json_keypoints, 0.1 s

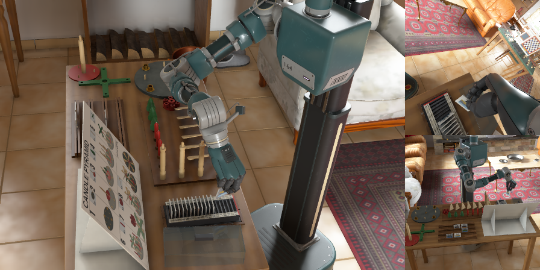R 443 133 164, 1 -14 -99, -8 99 -14, 0, tips 15 38 124, 24 53 125, 6 51 125, -10 43 56, -22 42 51. Base. Camera 1134 878 1155, -48 -61 -63, -81 59 5
{"arm": {"points": [441.4, 149.7, 282.9, 443.9, 123.2, 165.5, 442.3, 142.9, 162.7], "thumb": [15.1, 37.7, 124.0], "index": [23.6, 53.3, 125.4], "middle": [6.3, 51.0, 124.7], "ring": [-10.3, 42.6, 55.7], "little": [-22.1, 41.7, 50.6]}, "base": [0.0, 0.0, 0.000]}

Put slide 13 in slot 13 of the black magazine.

{"arm": {"points": [444.4, 135.3, 283.0, 441.0, 117.8, 164.0, 445.2, 137.3, 162.6], "thumb": [15.0, 44.7, 121.9], "index": [23.1, 50.4, 124.3], "middle": [5.6, 47.1, 122.7], "ring": [-10.6, 42.4, 55.7], "little": [-21.7, 41.7, 50.4]}, "base": [0.0, -0.1, 0.000]}
